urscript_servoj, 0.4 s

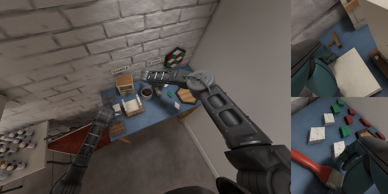R joints 82 19 -122 54 78 -85 134, 621 -296 32, -5 0 -100, -6 -100 0, 48, tips 15 15 124, 24 78 125, 6 78 125, -10 40 66. L joints 24 21 -43 95 8 -72 44, 561 107 21, -2 0 -100, -100 0 2, 96, tips 15 12 123, 21 -105 124, 4 -106 125, -13 -107 121. Torso joints 442. Camera 220 -24 738, 44 -18 -88, -38 -93 0
servoj([1.4359, 0.3268, -2.1336, 0.9343, 1.3603, -1.4756, 2.3451]) # right
rq_move(129) # right
set_thumb([0.015, 0.015, 0.124]) # right
set_index([0.024, 0.078, 0.125]) # right
set_middle([0.006, 0.078, 0.125]) # right
set_ring([-0.010, 0.040, 0.066]) # right
servoj([0.4274, 0.3707, -0.7517, 1.6520, 0.1330, -1.2530, 0.7722]) # left
rq_move(0) # left
set_thumb([0.015, 0.012, 0.123]) # left
set_index([0.021, -0.105, 0.124]) # left
set_middle([0.004, -0.106, 0.125]) # left
set_ring([-0.013, -0.107, 0.121]) # left
set_torso([0.442])

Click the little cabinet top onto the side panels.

set_middle([0.006, 0.079, 0.125]) # right
rq_move(46) # left
set_thumb([0.015, 0.001, 0.125]) # left
set_index([0.021, -0.098, 0.126]) # left
set_middle([0.004, -0.102, 0.125]) # left
set_ring([-0.013, -0.096, 0.121]) # left
